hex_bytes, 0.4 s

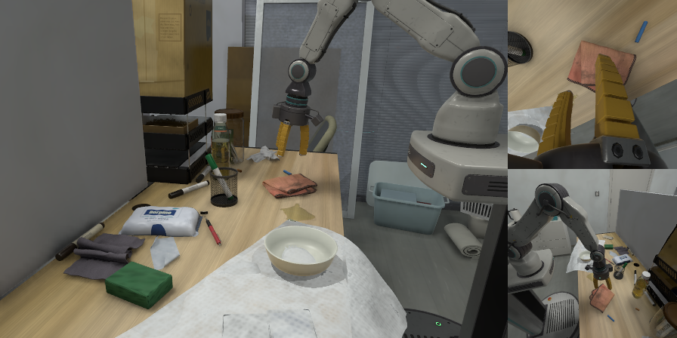R 109 301 1045, -12 99 6, 51 1 86, 69. Camera 425, 1 32 95, 100 -2 0

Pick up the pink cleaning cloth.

7798AF8A77FC69D70851D
